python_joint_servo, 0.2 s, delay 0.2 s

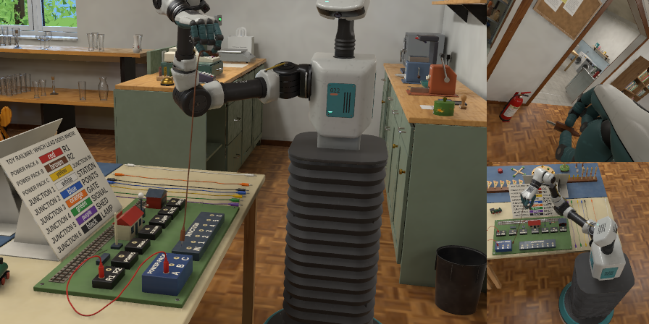R joints 75 52 99 100 -105 -6, 464 -327 1288, 24 32 -92, 57 72 40, 1, tips 18 34 107, 19 55 108, 7 46 63, -10 43 56, -22 41 51. Torso joints 293. Base. Camera 1912 35 1416, -95 -18 -26, -19 98 2
arm.servo_j([1.308, 0.910, 1.732, 1.753, -1.835, -0.107])
arm.gripper.move(0.001)
arm.move_thumb(0.018, 0.034, 0.107)
arm.move_index(0.019, 0.055, 0.108)
arm.move_middle(0.007, 0.046, 0.063)
arm.move_ring(-0.010, 0.043, 0.056)
arm.move_little(-0.022, 0.041, 0.051)
torso.move(0.293)
base.move(0.000, 0.000, 0.000)

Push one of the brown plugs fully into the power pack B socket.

arm.servo_j([1.308, 0.909, 1.731, 1.752, -1.836, -0.108])
arm.move_thumb(0.019, 0.041, 0.104)
arm.move_index(0.021, 0.046, 0.102)
arm.move_ring(-0.010, 0.044, 0.056)
arm.move_little(-0.021, 0.041, 0.052)
